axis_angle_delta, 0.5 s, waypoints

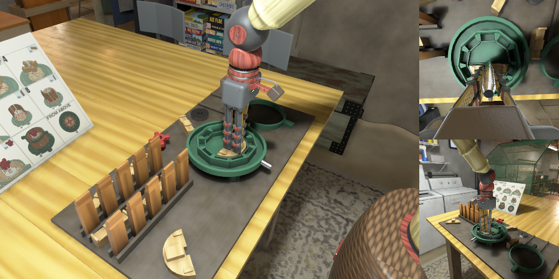R 512 52 85, 0 0 -100, 13 -99 0, 23. Camera 196 548 558, 49 -60 -63, -76 -64 2

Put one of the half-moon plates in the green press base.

position: 0.0 0.0 -0.2; gripper: 3.6
